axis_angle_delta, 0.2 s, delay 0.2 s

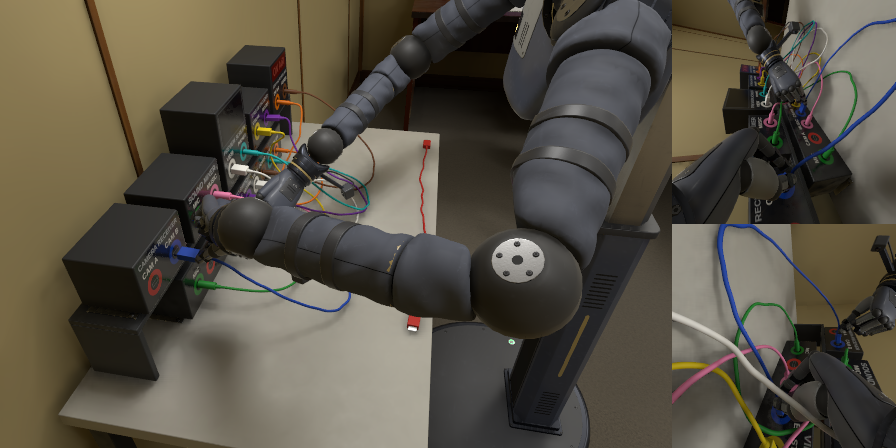R 578 89 52, 72 5 -69, -3 100 5, 0, tips 15 39 125, 16 55 126, 7 45 63, -11 42 57, -22 42 52. L 580 300 168, 68 0 -73, -5 100 -5, 0, tips 17 -37 125, 18 -52 126, 6 -45 63, -10 -43 56, -22 -42 51. Base. Camera 267 829 673, 15 -78 -61, -98 -18 0

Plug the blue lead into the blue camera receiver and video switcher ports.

right position: 0.9 -0.1 -0.1; rotation: -0.34 0.03 -0.94 0.2; thumb: 0.1 1.4 -0.4; index: 0.2 -1.4 -0.4; middle: 0.0 0.0 0.1; ring: 0.0 0.0 0.0; little: 0.0 0.0 0.0
left position: 0.7 0.1 0.0; rotation: 0.30 -0.78 0.55 0.2; thumb: -0.1 -1.4 -0.5; index: 0.1 1.2 -0.4; middle: 0.0 0.1 0.0; ring: 0.0 0.0 0.0; little: 0.1 0.0 0.0
base: 0.0 0.0 0.0
